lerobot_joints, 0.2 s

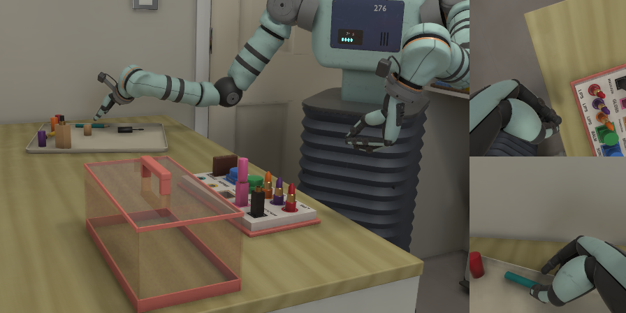R joints 12 28 40 81 -2 -103 154, 300 -731 843, 29 -57 -77, -86 -50 5, 11, tips 13 23 104, 13 55 105, 5 37 63. L joints 68 22 -16 46 101 -123 146, 623 114 954, -10 -88 -47, -4 -47 88, 0, tips 10 -34 103, 18 -39 104, 3 -42 105. Torso joints 263. Base. Camera 1614 347 1195, -87 -41 -27, -43 90 4
{"right_j1.pos": 12.2, "right_j2.pos": 28.1, "right_j3.pos": 39.8, "right_j4.pos": 81.3, "right_j5.pos": -1.6, "right_j6.pos": -103.2, "right_j7.pos": 153.9, "right_grip.pos": 13, "right_thumb_x.pos": 12.8, "right_thumb_y.pos": 22.9, "right_thumb_z.pos": 104.4, "right_index_x.pos": 13.0, "right_index_y.pos": 55.2, "right_index_z.pos": 105.3, "right_middle_x.pos": 5.2, "right_middle_y.pos": 36.8, "right_middle_z.pos": 62.5, "left_j1.pos": 68.4, "left_j2.pos": 22.0, "left_j3.pos": -15.5, "left_j4.pos": 45.7, "left_j5.pos": 101.3, "left_j6.pos": -122.6, "left_j7.pos": 145.5, "left_grip.pos": 0, "left_thumb_x.pos": 9.8, "left_thumb_y.pos": -33.9, "left_thumb_z.pos": 103.1, "left_index_x.pos": 18.3, "left_index_y.pos": -38.7, "left_index_z.pos": 104.3, "left_middle_x.pos": 3.2, "left_middle_y.pos": -41.6, "left_middle_z.pos": 105.2, "t1.pos": 263.0, "forward.pos": 0.0, "left.pos": 0.0, "turn_left.pos": 0.0}

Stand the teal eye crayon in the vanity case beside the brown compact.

{"right_j1.pos": 12.6, "right_j2.pos": 29.3, "right_j3.pos": 38.4, "right_j4.pos": 76.0, "right_j5.pos": -3.3, "right_j6.pos": -99.1, "right_j7.pos": 155.5, "right_grip.pos": 13, "right_thumb_x.pos": 12.6, "right_thumb_y.pos": 22.5, "right_thumb_z.pos": 104.3, "right_index_x.pos": 13.0, "right_index_y.pos": 55.2, "right_index_z.pos": 105.3, "right_middle_x.pos": 5.2, "right_middle_y.pos": 36.9, "right_middle_z.pos": 62.6, "left_j1.pos": 68.4, "left_j2.pos": 22.0, "left_j3.pos": -15.5, "left_j4.pos": 45.7, "left_j5.pos": 101.3, "left_j6.pos": -122.6, "left_j7.pos": 145.5, "left_grip.pos": 0, "left_thumb_x.pos": 10.9, "left_thumb_y.pos": -35.9, "left_thumb_z.pos": 102.5, "left_index_x.pos": 18.9, "left_index_y.pos": -40.5, "left_index_z.pos": 104.2, "left_middle_x.pos": 3.4, "left_middle_y.pos": -40.8, "left_middle_z.pos": 104.4, "t1.pos": 263.0, "forward.pos": 0.2, "left.pos": 0.1, "turn_left.pos": 0.0}
